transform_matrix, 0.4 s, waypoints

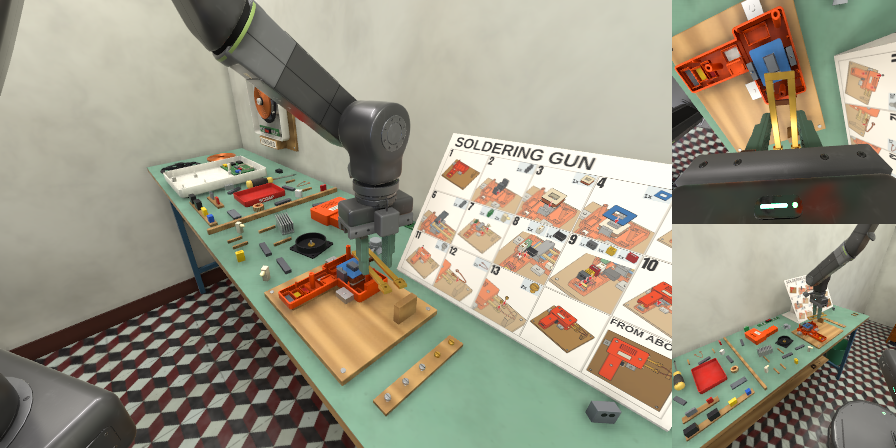R 478 -358 93, 0 0 -100, 66 -75 0, 34. Base. Camera 49 -453 402, 83 31 -47, 33 -94 -5
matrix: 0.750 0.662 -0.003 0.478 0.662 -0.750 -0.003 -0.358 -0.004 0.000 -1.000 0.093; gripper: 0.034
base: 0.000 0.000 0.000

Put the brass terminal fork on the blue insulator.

matrix: 0.557 0.831 0.000 0.499 0.831 -0.557 -0.001 -0.339 -0.001 0.000 -1.000 0.080; gripper: 0.000
